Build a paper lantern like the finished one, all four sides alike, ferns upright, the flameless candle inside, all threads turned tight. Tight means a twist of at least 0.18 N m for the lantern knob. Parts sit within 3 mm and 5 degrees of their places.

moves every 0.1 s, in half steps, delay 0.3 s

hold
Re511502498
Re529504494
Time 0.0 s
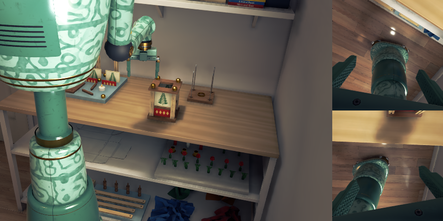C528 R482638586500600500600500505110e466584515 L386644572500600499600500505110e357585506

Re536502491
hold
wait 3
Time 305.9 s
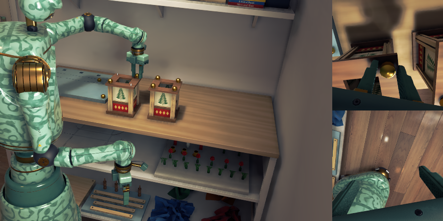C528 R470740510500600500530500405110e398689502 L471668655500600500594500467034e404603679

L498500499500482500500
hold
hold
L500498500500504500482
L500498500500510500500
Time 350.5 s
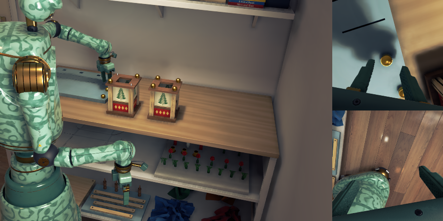C528 R470740510500600500530500405110e398689502 L424696691503600503574500433047e353620693

hold
hold
L500518500
L499536502500500503500
L499538502
L500530500
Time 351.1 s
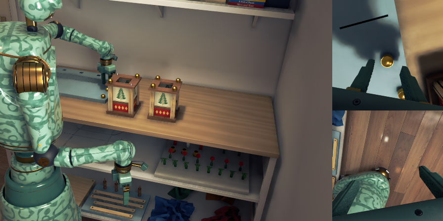C528 R470740510500600500530500405110e398689502 L424698691501600500576500435047e355621693

L498516499
hold
L500500500
hold
L500498500500500500492
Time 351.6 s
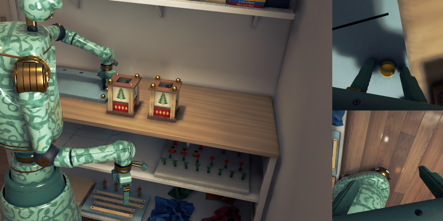C528 R470740510500600500530500405110e398689502 L424706691499600500576501435047e357624693

hold
L500498500500500500492
hold
L498500499500500500492
hold
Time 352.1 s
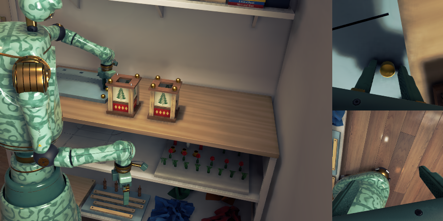C528 R470740510500600500530500405110e398689502 L424706691499600500576501435031e358624693

L498500499500500500492
hold
L500496500
L500482500
L500462500500496500500
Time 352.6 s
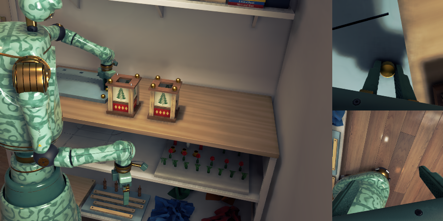C528 R470740510500600500530500405110e398689502 L424706691499600500576501435024e357624693

L501440496500490500500
L505424489500484500500
L511414481500480500500
L517410473498478499500
L526414464498476499500
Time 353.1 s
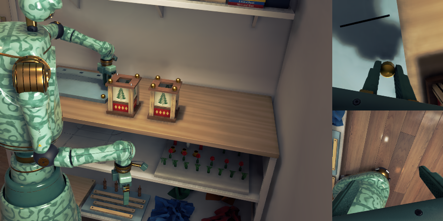C528 R470740510500600500530500405110e398689502 L424696690500600501579501439024e356621693

L530420455500474500500
L538428448500474500500
L542436442500476500500
L545446439500476500500
L544454440498476499500e562482493
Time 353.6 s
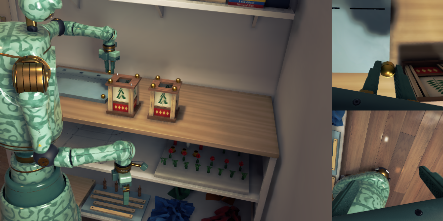C528 R470740510500600500530500405110e398689502 L431673681501600501591500458024e359617694

L536466450498480499500
L527480460500484500500
L516500475500488500500
L508512489498492499500
L502512497
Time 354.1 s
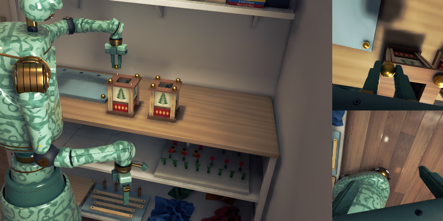C528 R470740510500600500530500405110e398689502 L443660665500600501598500480024e377613692

hold
hold
hold
L498502489
L497504480500500503500
L497508483
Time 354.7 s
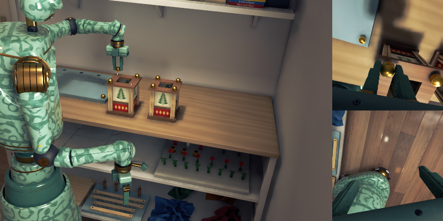C528 R470740510500600500530500405110e398689502 L444662663501600500599499483024e378614692

L499510492499500502500
L498510496
L498508499
hold
hold
